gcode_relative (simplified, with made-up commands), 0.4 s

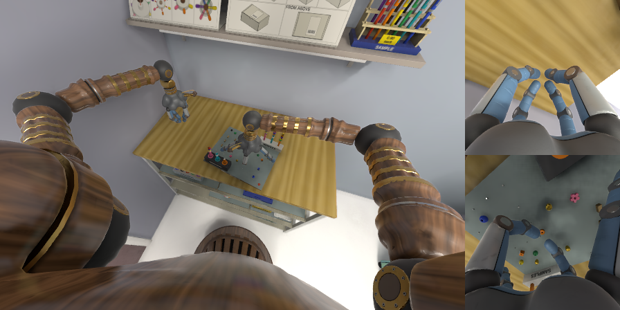R 580 26 873, 1 0 -100, 100 -6 1, 19, tips 0 -20 163, 144 0 159, 0 19 163, -146 0 158. L 714 445 961, 0 0 -100, -32 -95 0, 19, tips 0 20 179, 20 0 179, 0 -19 179, -19 0 179. Base. Camera 106 16 1619, 53 10 -84, 19 -98 0

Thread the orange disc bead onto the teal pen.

T1 G91 G1 X-0.8 Y0.5 Z-14.9 A-0.2 B0.5 C0.0 S11.6
T1 M100 (thumb) 0.0 4.4 0.1
T1 M100 (middle) 0.0 -5.6 -0.4
T2 G91 G1 X0.0 Y0.0 Z0.0 A0.0 B0.0 C0.0 S19.1
